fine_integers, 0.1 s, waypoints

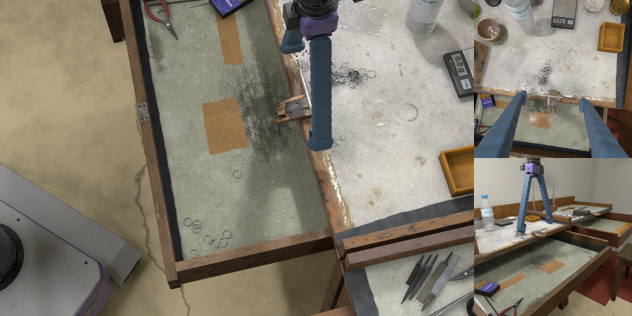R 606 552 857, 0 0 -100, 70 -71 0, 190. Camera 910 -110 2215, -23 32 -92, 85 53 -3
60564,55191,85718,29051,11920,1,18976

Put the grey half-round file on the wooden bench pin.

58666,53423,90912,29072,11901,-123,18976
